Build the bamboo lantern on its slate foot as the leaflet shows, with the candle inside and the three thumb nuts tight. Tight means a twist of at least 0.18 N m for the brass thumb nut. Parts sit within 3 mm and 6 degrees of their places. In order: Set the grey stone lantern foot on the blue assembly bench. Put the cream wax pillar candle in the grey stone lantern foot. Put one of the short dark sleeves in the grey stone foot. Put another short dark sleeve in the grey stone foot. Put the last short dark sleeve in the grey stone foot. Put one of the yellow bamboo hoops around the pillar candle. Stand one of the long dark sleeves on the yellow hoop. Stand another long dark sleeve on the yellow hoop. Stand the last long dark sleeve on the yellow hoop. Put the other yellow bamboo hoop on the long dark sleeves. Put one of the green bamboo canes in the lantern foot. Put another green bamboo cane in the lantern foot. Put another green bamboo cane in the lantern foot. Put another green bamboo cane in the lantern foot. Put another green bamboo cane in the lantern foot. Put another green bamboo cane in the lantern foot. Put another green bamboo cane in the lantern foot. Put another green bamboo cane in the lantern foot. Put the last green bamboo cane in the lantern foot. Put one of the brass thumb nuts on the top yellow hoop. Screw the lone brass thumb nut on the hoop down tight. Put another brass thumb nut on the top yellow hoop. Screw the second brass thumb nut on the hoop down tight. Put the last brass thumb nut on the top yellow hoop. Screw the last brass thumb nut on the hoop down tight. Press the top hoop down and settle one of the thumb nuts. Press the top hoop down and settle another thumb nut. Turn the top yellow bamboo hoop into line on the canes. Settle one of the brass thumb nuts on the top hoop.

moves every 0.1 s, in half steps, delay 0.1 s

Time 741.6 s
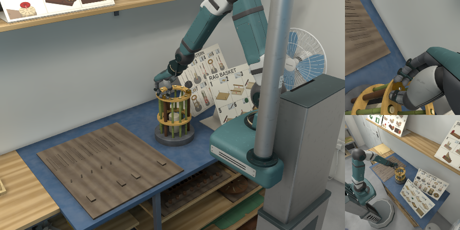C529 R487664599508599512418500557015t517532624i524561624m508564625e550545539

R502502502490518508500
R502502504488520511500
R502502504488522511500i498489496
R502502504488522511500
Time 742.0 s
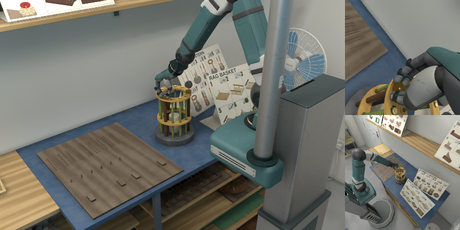C529 R487664599503600504426500567015t515532624i524560624m508565625e550545539

R504502504488522511500
R504502504490522510500
R504502504491522512500t507535483m496477489
R504502504491522512500
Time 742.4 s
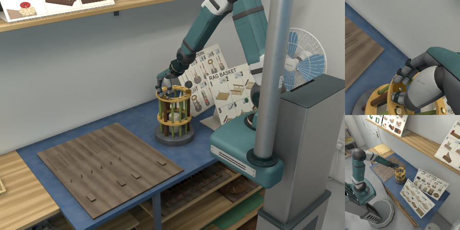C529 R487664599495600497437500578015t512532624i525560624m509566625e550545539

R506502506491522512500
R504500506491522512500t509534484m504480491
R504500504493520512500
R502502504494512508500
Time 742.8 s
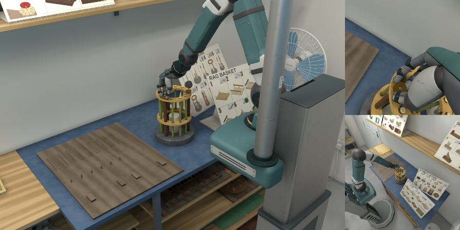C529 R487664599486599492450500586013t512533623i525560624m501563624e551545539

R500502500498506504500i496487495m500481492
hold
hold
R500500500
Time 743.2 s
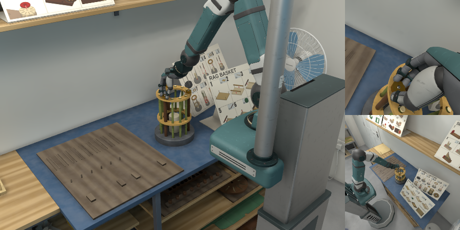C529 R488664600481598491455499589016t513532624i525562625m506564624e551545539

Rt508535483i496485494m499480491
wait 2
Rt507530487i497487495m500483493
R498502500t503513496i499494498m500493497
R496502498t500499500i500501500m500501500
Rt500498500i500503500m499503500
Rt500496500i500505500m500505500
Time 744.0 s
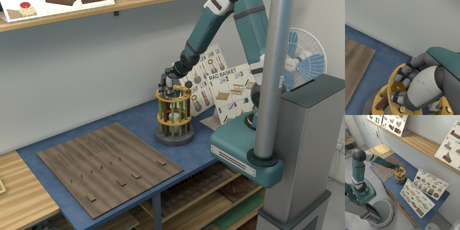C529 R488664600481598491455499589018t513531624i525563625m506564624e551545539

Rt501492500i500508500m500508501
Rt502491500i500505500m501509501
Rt502492500i499502500m501508501
Rt501498500m501506501
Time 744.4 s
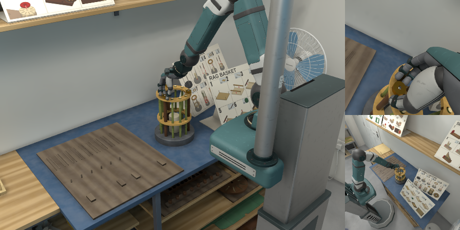C529 R487664599481598491455500589032t514524624i525571625m506570624e551545539

R498498500t501502500m501505501
R498496500m501504502
R498494500
R500494500m500498500
